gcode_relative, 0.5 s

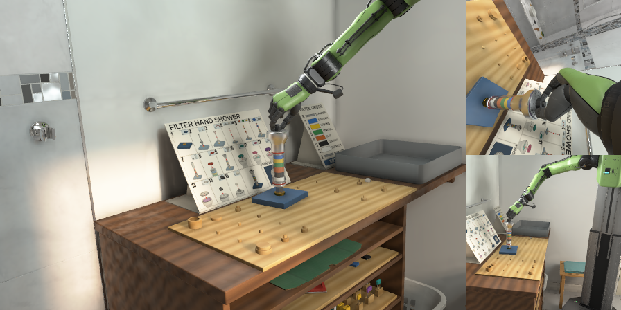R 397 -579 245, 18 -55 -82, 95 30 0, 12, tips 15 27 124, 16 65 125, 6 43 67, -10 41 59. Base. Camera 880 569 427, -28 -94 -21, -95 29 -6

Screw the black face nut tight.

G91 G1 X2.5 Y-0.5 Z0.0 A-2.2 B-1.0 C-34.3 S0.0
M100 (thumb) 0.0 5.5 -1.7
M100 (index) 0.2 -6.7 -2.0
M100 (middle) 0.1 1.0 -2.6
M100 (ring) 0.0 1.8 -1.6
